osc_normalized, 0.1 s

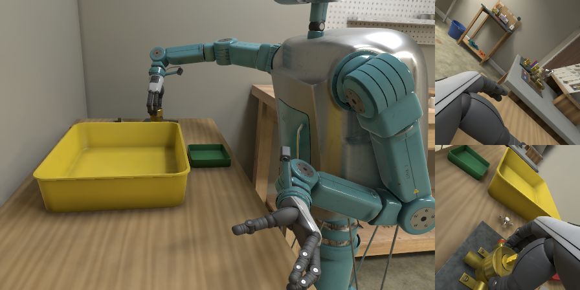R 510 -527 76, 0 0 -100, 32 95 0, 45, tips 15 17 124, 21 77 126, 4 78 125. L 362 400 78, 88 46 -13, 47 -87 17, 96, tips 15 12 123, 21 -106 124, 4 -106 125. Base. Camera 522 797 390, -18 -93 -33, -98 18 4

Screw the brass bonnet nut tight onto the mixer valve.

[-0.001, 0.002, -0.006, 0.000, -0.001, -0.315, 0.36, 0.000, 0.000, 0.000, 0.000, 0.000, 0.000, 0.000, 0.000, 0.000, 0.000, 0.000, 0.000, 0.000, 0.000, 0.000, -1.00, 0.000, 0.000, 0.000, 0.000, 0.000, 0.000, 0.000, 0.000, 0.000, 0.000, 0.000, 0.000]
